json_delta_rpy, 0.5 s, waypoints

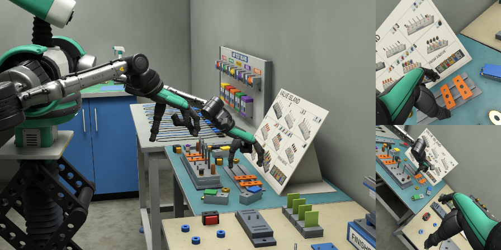R 407 -304 253, 1 -1 -100, 94 35 1, 96, tips 15 -12 123, 23 106 124, 6 106 125, -10 40 66, -21 39 60. L 654 -33 67, 2 1 -100, -100 -9 -2, 83, tips 15 3 124, 24 -96 126, 6 -96 125, -10 -40 66, -22 -39 59. Base. Camera 361 -1492 582, 7 97 -25, 100 -8 -2

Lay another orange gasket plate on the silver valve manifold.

{"right": {"position": {"x": 0.1, "y": 0.2, "z": 0.0}, "thumb": {"thumb_x": -0.1, "thumb_y": 0.3, "thumb_z": 0.1}, "index": {"index_x": -0.6, "index_y": 0.1, "index_z": 0.0}, "middle": {"middle_x": -0.7, "middle_y": 0.0, "middle_z": 0.0}, "ring": {"ring_x": 0.0, "ring_y": 0.3, "ring_z": -0.1}, "little": {"little_x": -0.4, "little_y": 0.2, "little_z": 0.2}}, "left": {"position": {"x": 0.7, "y": 2.5, "z": -46.2}, "rotation": {"roll": -0.5, "pitch": -0.4, "yaw": 0.0}, "thumb": {"thumb_x": 0.1, "thumb_y": 0.1, "thumb_z": 0.0}, "index": {"index_x": -0.1, "index_y": 0.6, "index_z": 0.0}, "middle": {"middle_x": -0.1, "middle_y": 0.3, "middle_z": 0.0}, "ring": {"ring_x": 0.0, "ring_y": 0.0, "ring_z": 0.1}, "little": {"little_x": 0.1, "little_y": 0.4, "little_z": -0.4}}, "base": {"forward": -0.1, "left": 0.0, "turn_left": 0.0}}
